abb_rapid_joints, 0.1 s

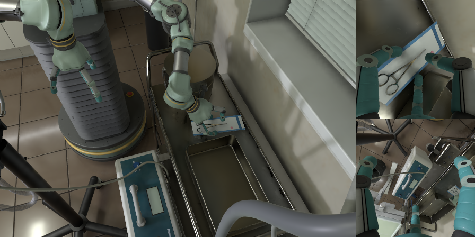R joints 113 0 -99 64 -103 113 115, 539 45 1017, 0 0 -100, 0 100 0, 142, tips 0 -82 147, 71 41 147, -71 41 147. L joints 86 34 -111 58 -147 97 85, 636 467 772, 9 60 -79, 12 78 61, 56, tips 0 29 144, 38 -13 146, -37 -13 146. Torso joints 269. Camera 1171 157 1612, -57 17 -80, 29 96 0
T_ROB_R: MoveAbsJ [112.6,0.3,-98.6,63.6,-103.5,113.4,114.9], vmax, fine, tool0;
T_ROB_R: g_MoveTo 142.1;
T_ROB_R: Set_thumb [0.0,-81.8,146.7];
T_ROB_R: Set_index [70.7,40.8,146.7];
T_ROB_R: Set_middle [-70.7,40.8,146.7];
T_ROB_L: MoveAbsJ [86.0,33.7,-111.3,57.7,-146.5,97.3,84.7], vmax, fine, tool0;
T_ROB_L: g_MoveTo 55.8;
T_ROB_L: Set_thumb [0.0,28.6,143.9];
T_ROB_L: Set_index [37.6,-13.4,146.0];
T_ROB_L: Set_middle [-36.6,-13.5,146.4];
Set_torso [269.3];

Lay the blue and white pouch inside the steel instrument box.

T_ROB_L: MoveAbsJ [91.3,36.6,-113.0,64.9,-147.2,99.4,81.0], vmax, fine, tool0;
T_ROB_L: g_MoveTo 41.1;
T_ROB_L: Set_thumb [0.0,28.3,143.5];
T_ROB_L: Set_index [18.4,-10.1,141.4];
T_ROB_L: Set_middle [-17.0,-10.3,141.7];
